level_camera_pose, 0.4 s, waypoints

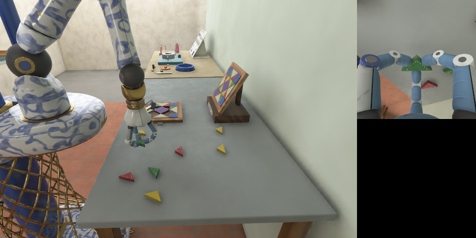R -144 423 581, 0 100 -1, 52 -1 -86, 21, tips 0 -18 132, 17 9 132, -16 9 133. Base. Camera 470, -1 49 87, 100 1 0
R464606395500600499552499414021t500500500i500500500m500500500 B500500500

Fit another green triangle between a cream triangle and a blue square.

R475606432500600500540500408006t500501500i497499498m503498498
